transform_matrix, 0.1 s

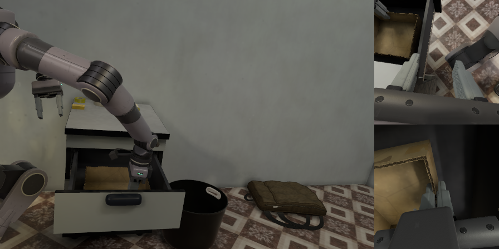R 300 -528 385, -8 10 -99, -71 -70 -2, 7. L 247 -178 594, -27 -53 -80, -69 69 -23, 57. Camera -442 -1062 919, 86 43 -27, 48 -87 15
right matrix: 0.696 -0.714 -0.077 0.300 -0.707 -0.700 0.103 -0.528 -0.127 -0.017 -0.992 0.385; gripper: 0.007
left matrix: -0.675 -0.688 -0.267 0.247 -0.491 0.689 -0.533 -0.178 0.551 -0.229 -0.802 0.594; gripper: 0.057

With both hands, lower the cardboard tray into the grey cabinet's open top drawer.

right matrix: 0.694 -0.716 -0.082 0.300 -0.708 -0.698 0.105 -0.528 -0.133 -0.015 -0.991 0.384; gripper: 0.019
left matrix: -0.674 -0.688 -0.268 0.247 -0.491 0.689 -0.533 -0.178 0.551 -0.228 -0.803 0.593
